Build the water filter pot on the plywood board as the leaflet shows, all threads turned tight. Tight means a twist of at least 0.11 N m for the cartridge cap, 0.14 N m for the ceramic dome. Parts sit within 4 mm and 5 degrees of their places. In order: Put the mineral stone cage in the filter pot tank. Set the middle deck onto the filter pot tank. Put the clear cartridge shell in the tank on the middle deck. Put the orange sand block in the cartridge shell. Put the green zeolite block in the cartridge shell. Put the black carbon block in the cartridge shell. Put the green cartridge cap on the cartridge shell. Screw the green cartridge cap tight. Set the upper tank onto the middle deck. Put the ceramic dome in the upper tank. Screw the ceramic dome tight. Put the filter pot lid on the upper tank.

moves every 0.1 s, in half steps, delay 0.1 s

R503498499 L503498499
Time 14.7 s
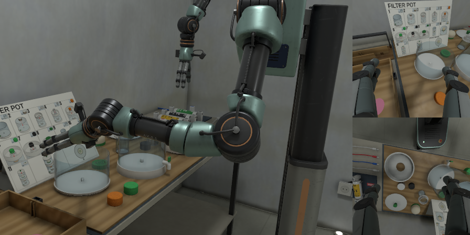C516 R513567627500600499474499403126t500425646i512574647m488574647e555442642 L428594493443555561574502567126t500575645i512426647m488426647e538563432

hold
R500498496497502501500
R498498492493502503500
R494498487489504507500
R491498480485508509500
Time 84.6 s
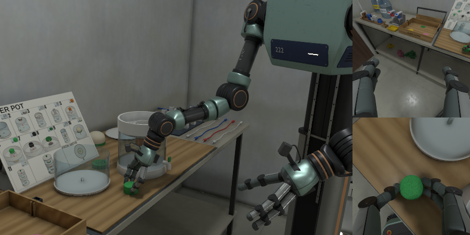C516 R469642531460591485465500594042t500470645i512529646m488529646e558571582 L545594420416555500501502600126t500575645i512426647m488426647e664562459

R501490503
R501476503
R501452503
R501424503
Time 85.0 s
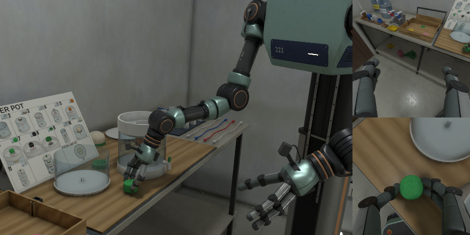C516 R469640531460591485465500594042t500470645i512529646m488529646e558571582 L545594420416555500501502600126t500575645i512426647m488426647e664562459

R501402506498502499500
R501392510498504499500
R501390514498506499500
R501390517500506500500
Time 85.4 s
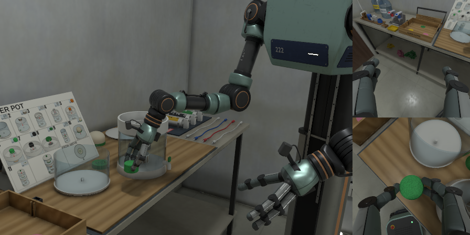C516 R469620532460591485466501594042t500470645i512529646m488529646e560572583 L545594420416555500501502600126t500575645i512426647m488426647e664562459

R503390523500508500500
R502390532500508500500
R503396544498508499500
R503404556498506499500
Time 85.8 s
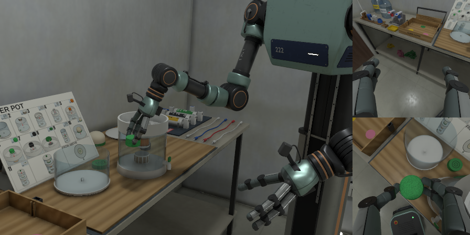C516 R470598537460590487471501596042t500470645i512528646m488529646e558571584 L545594420416555500501502600126t500575645i512426647m488426647e664562459

R506418574500508500500
R507440589500508500500
R510462602500508500500
R511484608500508500500
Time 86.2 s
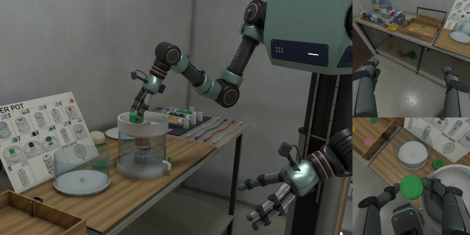C516 R471583552459590488476502597042t500470645i512528646m488529646e552571597 L545594420416555500502502600126t500575645i512426647m488426647e664562459

R511498608500508500500
R510504598502508501500
R510508583503506499500
R509510566501504498500
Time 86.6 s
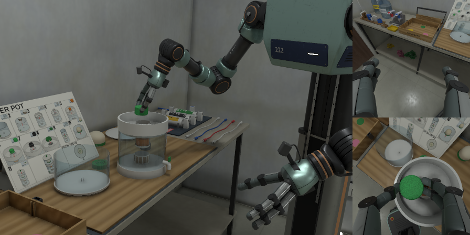C516 R473583573458590491482501598042t500470645i512528646m488529646e548563628 L545594421416555500502502600126t500575645i512426647m488426647e664562459

R506514548501504498500
R504520528
R503520511
hold
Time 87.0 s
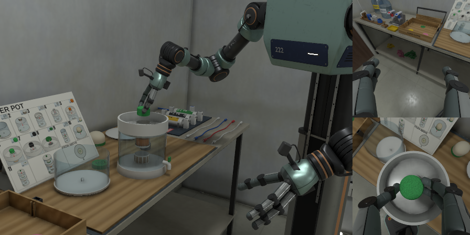C516 R474587582458591493484501599042t500470645i512528646m488529646e548553645 L545594421416555500501502600126t500575645i512426647m488426647e664563459

hold
hold
hold
R501514503501500498500
R500530504
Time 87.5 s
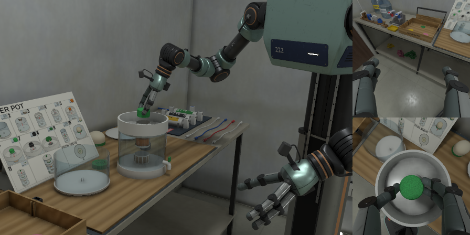C516 R474588581458591493484501599042t500470645i512528646m488529646e548553645 L545594421416555500501502600126t500575645i512426647m488426647e664563459

R501536503503500499500
R502532501
R503518502
hold
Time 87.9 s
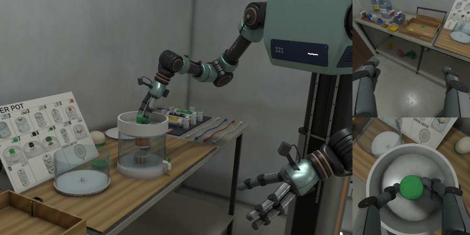C516 R474595582459591494484499599042t500470645i512528646m488529646e552557642 L545594421416555500501502600126t500575645i512426647m488426647e664563459

R502498501
hold
hold
Rt500517495i500487497m500487497
Rt500506499i500495499m500495499
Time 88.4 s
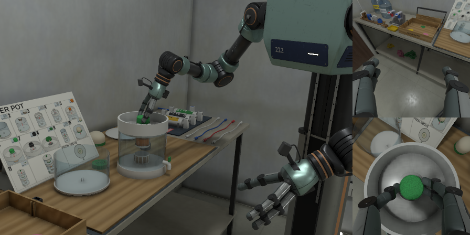C516 R474595582459591494484499599042t500470645i512529646m488529646e552558641 L545594420416555500501502600126t500575645i512426647m488426647e664562459

R503496502t500499500i500501500m500501500
Rt500498500i500502500m500502500
Rt500497500i500503500m500503500
R502494501t500497500i500504500m500504500
R502478501t500489500i500512500m500512500
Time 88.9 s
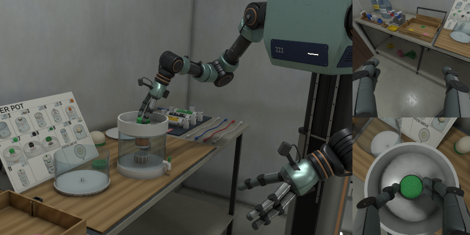C516 R474595582459591494484499599048t500467645i512531647m488532646e552557642 L545594421416555500501502600126t500575645i512426647m488426647e664562459

R508460498498498499500t500486500i500515500m500514500
R532452482496492495500
R561456465492486490500m500506500
R585470454490482487500
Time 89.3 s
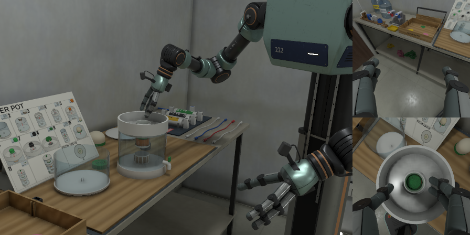C516 R480587578462592489479503598076t500453645i512546647m488546646e549554645 L545594421416555500501502600126t500575645i512426647m488426647e664563459

R598480452488480485500
R605490452486478484500
R604502461486478484500
R599526476485478486500
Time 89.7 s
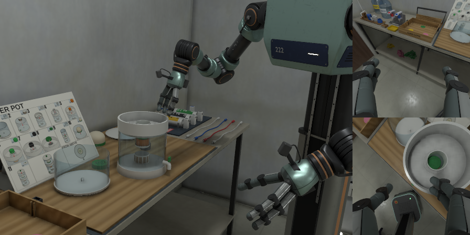C516 R498585569473594478467513594077t500452645i512546647m488546647e553555645 L545594420416555500501502600126t500575645i512426647m488426647e664563459

R590550494486482489500
R572574516486486492500
R550588533489490495500
R529596548491494499500
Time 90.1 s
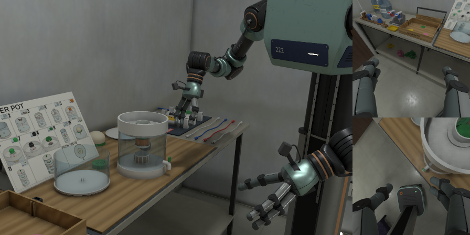C516 R515596568482593467458524588077t500452645i512547647m488546647e564551654 L545594420416555500501502600126t500575645i512426647m488426647e664563459

R515596559492498502500
R505592569493500503500
R496588575493502503500
R483580581495506504500
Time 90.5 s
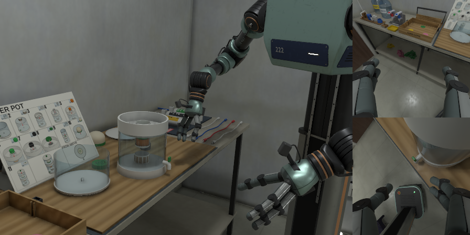C516 R517615580482591462456528586077t500452645i512547647m488546647e569539665 L545594420416555500501502600126t500575645i512426647m488426647e663563459

R472568584497508505500
R455556585501512503500
R440546585504516500500
R429532581509520501500
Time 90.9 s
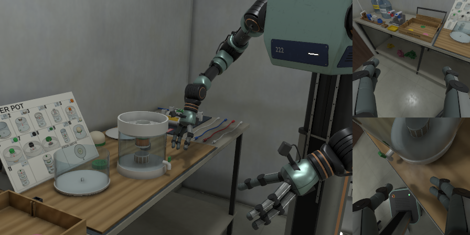C516 R510629597478590462462528588077t500452645i512547647m488546647e568532669 L545594421416555500501502600126t500575645i512426647m488426647e663563459

R425522580512522500500
R426512579513526501500
R425506583516530501500
R429498581517532503500
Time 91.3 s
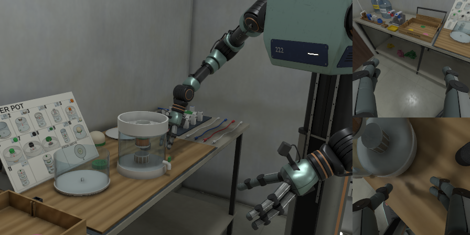C516 R495634614473592473477521595077t500452645i512547647m488546647e562531668 L545594421416555500501502600126t500575645i512426647m488426647e663563459

R433492574517534506500
R442486563516536508500
R449484556515536507500
R458484545514534508500
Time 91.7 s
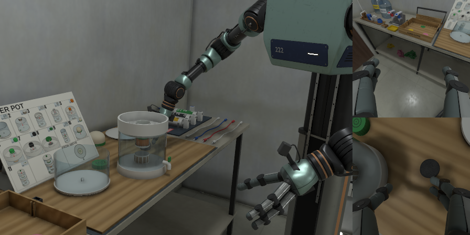C516 R480632631465593493503508600077t500452645i512547647m488546647e556530667 L545594421416555500501502600126t500575645i512426647m488426647e664563459

R464486539514532508500
R472488530511528509500
R480494525509522508500
R491508515506514506500
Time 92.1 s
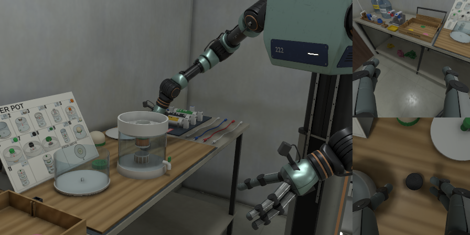C516 R474630637460592507521502598077t500452645i512547647m488547647e556532666 L545594421416555500501502600126t500575645i512426647m488426647e664563459

R496518507503508502500
R501516503
R502506501
hold
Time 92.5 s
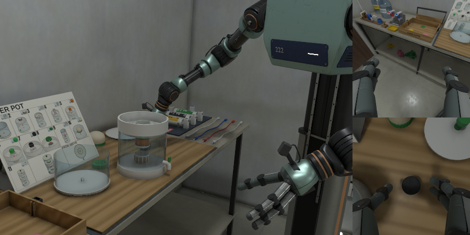C516 R473633639460591511526500596077t500452645i512547647m488546647e558538663 L545594421416555500501502600126t500575645i512426647m488426647e664563459

hold
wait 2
R500516500501500503500t500506500i500495500m500495500
R500534500
R501542498i500495500m500495500
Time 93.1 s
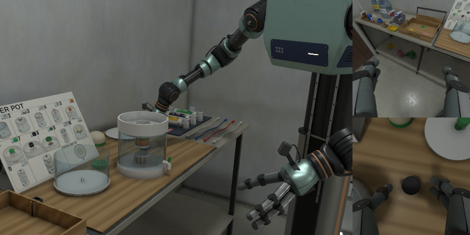C516 R473634639459591511526500597075t500453645i512546647m488546647e558540662 L545594421416555500501502600126t500575645i512426647m488426647e664563459

R501534498500500500500t500505500i500495500m500495500
R503524499t500505500i500495500m500495500
R502514501t500505500i500495500m500495500
R502506501t500505500i500495500m500495500
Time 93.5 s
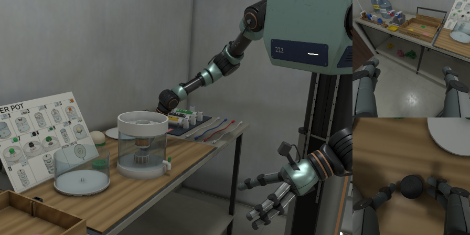C516 R473642639459590511526500597062t500460645i512539647m488539647e561548657 L545594421416555500501502600126t500575645i512426647m488426647e664563459

Rt500505500i500495500m500495500
Rt500505500i500495500m500495500
Rt500505500i500495500m500495500
Rt500505500i500495500m500495500
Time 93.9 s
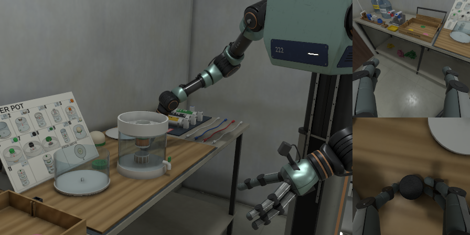C516 R473643639459590511526500597049t500467645i512533647m488533647e561549656 L545594421416555500501502600126t500575645i512426647m488426647e664563459

Rt500505500i500495500m500495500
Rt500499500i500499500m500500499
Rt500508498i500494499m500494499
Rt500517495i500488497m500488497
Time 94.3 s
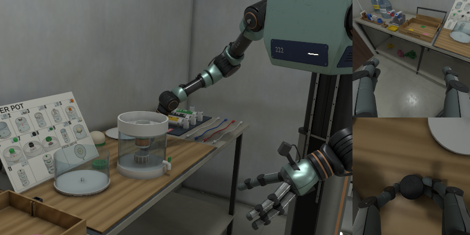C516 R473643639459590511526500597046t500468646i512530647m488531647e561549656 L545594421416555500501502600126t500575645i512426647m488426647e664563459

Rt500523493i500483496m500483496
Rm500483496
Rt500522493i500483495m500482495
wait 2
R502482501
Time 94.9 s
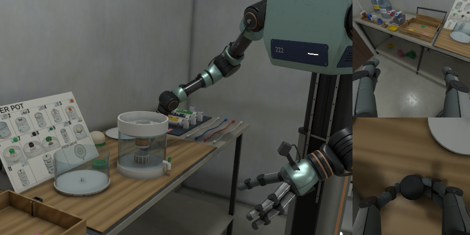C516 R473643639459590511526500597042t500471645i512529646m488530646e561549656 L545594421416555500501502600126t500575645i512426647m488426647e664563459

R498462499
R488432493500498500500
R477412484501496498500
R463402473502492497500
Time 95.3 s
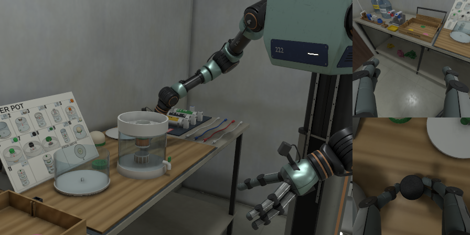C516 R472636638459590511526500597042t500471645i512529646m488530646e559543660 L545594421416555500501502600126t500575645i512426647m488426647e664563459

R452404463502490497500
R447402460504490498500
R449402457504490498500
R455400451502488497500
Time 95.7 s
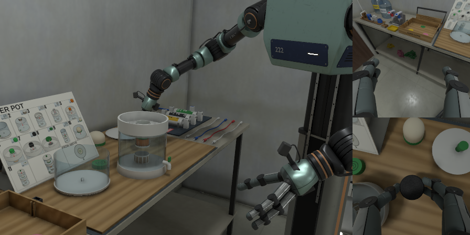C516 R463617632460591510520498598042t500471645i512529646m488530646e549532663 L545594421416555500501502600126t500575645i512426647m488426647e663563459

R464400445502486497500
R475402438503486499500
R487408429502486501500
R506416422500484500500
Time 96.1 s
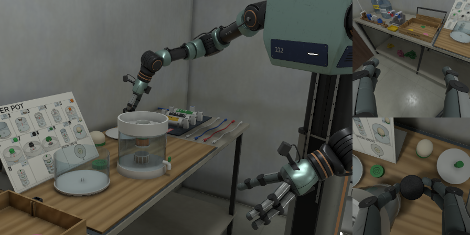C516 R454597621461592509511495599042t500471645i512529646m488530646e541528661 L545594421416555500501502600126t500575645i512426647m488426647e664563459

R523428413498482499500
R544454410497482501500
R559480407496482502500
R566496412495482504500
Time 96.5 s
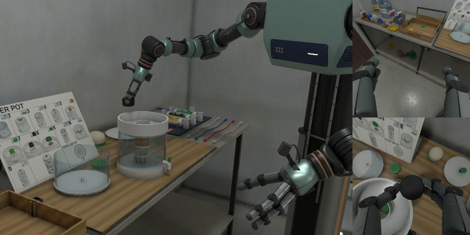C516 R458583604460592503499496600042t500471645i512529646m488530646e538532657 L545594421416555500501502600126t500575645i512426647m488426647e664562459

R566504419495484504500
R558510432496488502500
R548514445496490502500
R531518465497492501500
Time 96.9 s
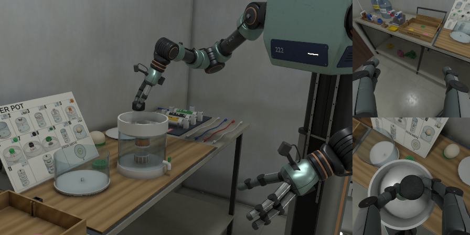C516 R470584587458591496488499599042t500471645i512529646m488530646e544547649 L545594421416555500501502600126t500575645i512426647m488426647e664562459

R519522484
R508516495498498499500
R503506499
hold
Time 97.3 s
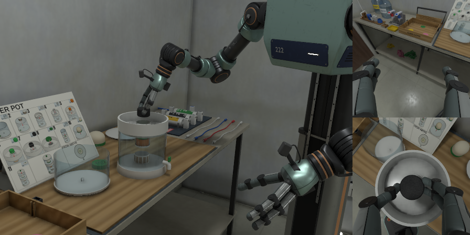C516 R474588581458590493484500599042t500471645i512529646m488530646e549554644 L545594420416555500501502600126t500575645i512426647m488426647e664562459

hold
R503516502
R502532504501500498500
R501538503
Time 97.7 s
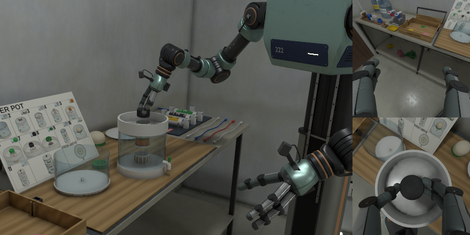C516 R474589581458591493484500599042t500471645i512529646m488530646e549554644 L545594421416555500501502600126t500575645i512426647m488426647e664562459

R501530503
R502518501
R502506501
hold
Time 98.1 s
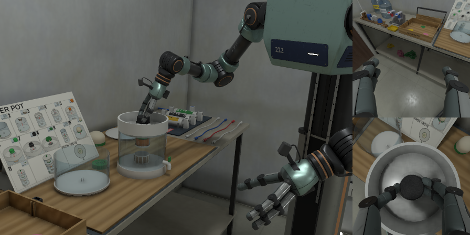C516 R474596582459591494484500599042t500471645i512529646m488530646e552558642 L545594421416555500501502600126t500575645i512426647m488426647e664563459

hold
Rt500511497i500491498m500491498
Rt500501500i500499500m500499500
R502496501t500499500i500501500m500501500
Rt500498500i500503500m500503500
Rt500497500i500504500m500504500
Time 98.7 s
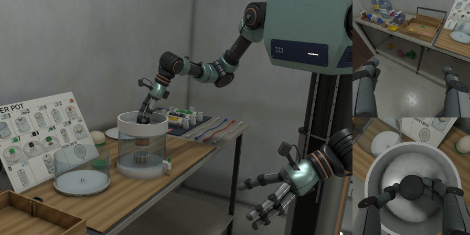C516 R474596582459591494484500599046t500468645i512531647m488532646e553558641 L545594420416555500501502600126t500575645i512426647m488426647e664563459

R502494501t500492500i500508500m500508500
R502480501t500484500i500515500m500515500
R501464503502498501500t500478500i500521500m500521500
R493454507506490499500t500482500i500518500
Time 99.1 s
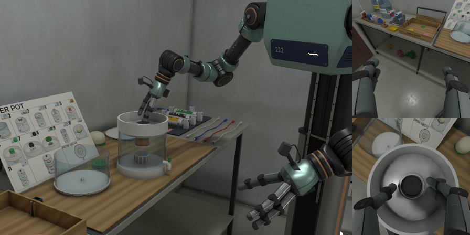C516 R474592582459591494484500599076t500453646i512546647m488547647e551556643 L545594421416555500501502600126t500575645i512426647m488426647e664563459

R488454512511480497500
R482462517515474495500
R480474518518470494500
R480480518518470494500
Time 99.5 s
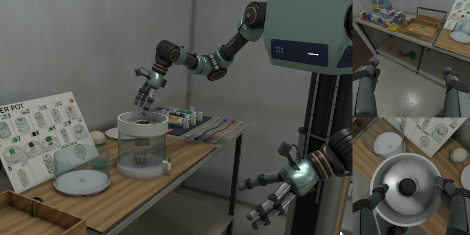C516 R471585584462592495470493595096t500443646i512556647m488556646e545551645 L545594421416555500501502600126t500575645i512426647m488426647e664563459

R483484516515470495500
R486486515512476496500
R490488513509480496500
R492490509508486498500
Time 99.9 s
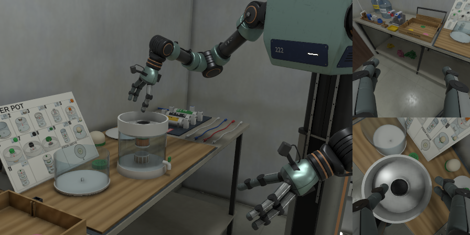C516 R467582587466594498452485587096t500443646i512557647m488556646e541548644 L545594421416555500501502600126t500575645i512426647m488426647e664562459

R496492507506490499500
R498496503503494499500
hold
hold
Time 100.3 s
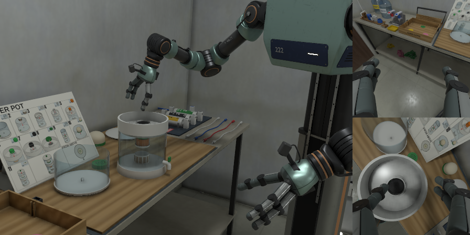C516 R466582588467594499446482583096t500443646i512557647m488556646e539548644 L545594421416555500501502600126t500575645i512426647m488426647e664562459

hold
B500496504
B501485516
B502469532
B504453548
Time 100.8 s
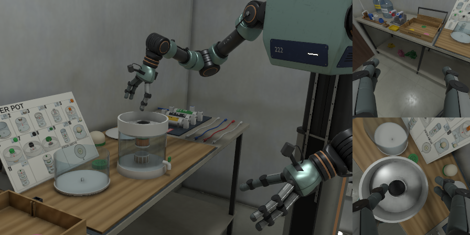C516 R464581585467594498444482581096t500443646i512557647m488556646e537548644 L547594420416554498499502600126t500575645i512426647m488426647e664562461

B505444556
B506441560
B506444558
B505454548
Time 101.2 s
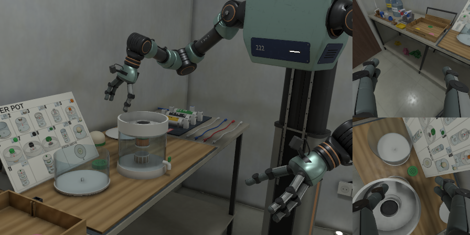C516 R446582579468594492432483572096t500443646i512557647m488556646e512548646 L554594429418555485483502599126t500575645i512426647m488426647e665563484

B503466536
B501484518
hold
hold
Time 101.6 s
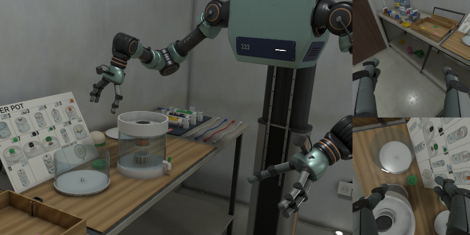C516 R438582572469594490426483565096t500443646i512557647m488556646e494548645 L558594432420555477474502597126t500575645i512426647m488426647e664562500

hold
hold
hold
hold
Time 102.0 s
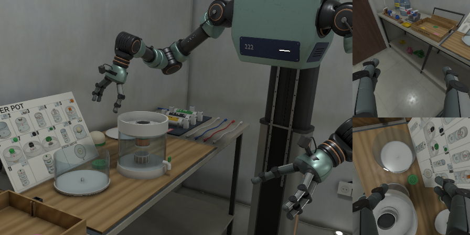C516 R439581572468594490426482565096t500443646i512557647m488556646e494548645 L560594431419555478475502597126t500575645i512426647m488426647e664562500

hold
hold
hold
hold
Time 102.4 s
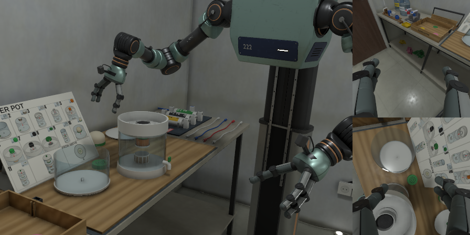C516 R439582572469594490426483565096t500443646i512557647m488556646e494548645 L559594432419555478475502597126t500575645i512426647m488426647e664562500

R482522510507480497500
R461546518513458494500
R443568528517440492500
R440578533518430490500
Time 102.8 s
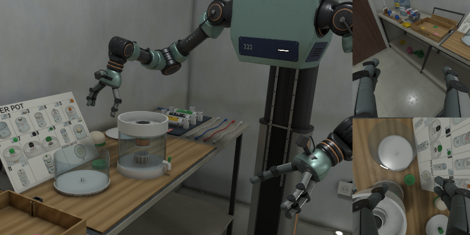C516 R434588574473596490415481550096t500443646i512557647m488556646e494548645 L559594432419555478475502597126t500575645i512426647m488426647e664562500

R447590540518424490500
R463596541518420490500
R487598541518420490500
R506598539515420491500
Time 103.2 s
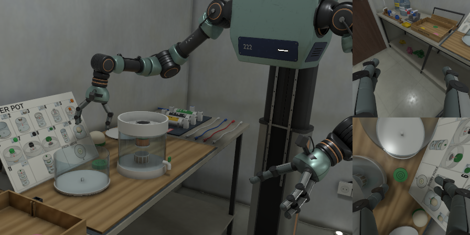C516 R424607582487599491401486497096t500443646i512557647m488556646e493550639 L559594432419555478475502597126t500575645i512426647m488426647e664562500

R521596523515426491500
R529590502512434491500
R531576484510448492500
R529564480509460494500
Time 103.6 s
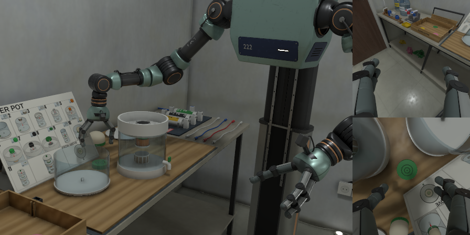C516 R429627585497600497414496449096t500443646i512557647m488556646e496556631 L559594432419555478475502597126t500575645i512426647m488426647e664562500

R518546485507476497500
R510534495
R503516499500498500500
hold
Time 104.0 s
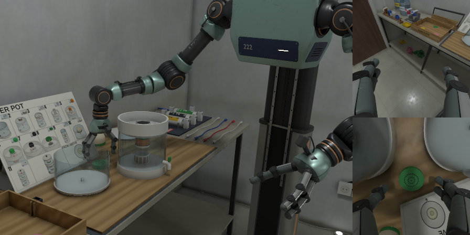C516 R432636583500600500422500437096t500443646i512557647m488556646e499560623 L559594431419555478475502597126t500575645i512426647m488426647e664562500

hold
R502498501
R502500501t500507500i500496500m500495500
R501516503t500508500
R499530502t500506500i500495500m500495500
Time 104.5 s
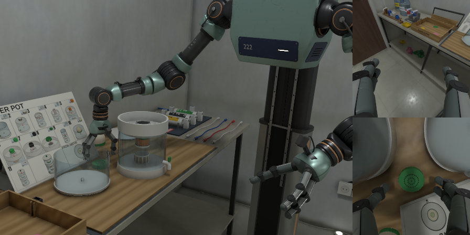C516 R432637583500600500422500437091t500446646i512555647m488554646e499560623 L559594431419555478475502597126t500575645i512426647m488426647e664562500

R500536500t500501500i500495500m500494500
R500532500i500495500m500495500
R502524501t500501500i500495500m500495500
R502516501t500502500i500495500m500495500
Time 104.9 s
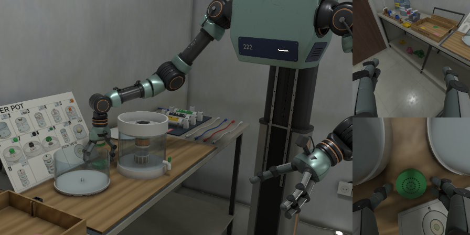C516 R432644583500600500422500437082t500449646i512549647m488548646e498560619 L559594431419555478475502597126t500575645i512426647m488426647e664562500

Rt500503500i500495500m500495500
Rt500504500i500495500m500495500
Ri500495500m500495500
Rt500503500i500495500m500495500
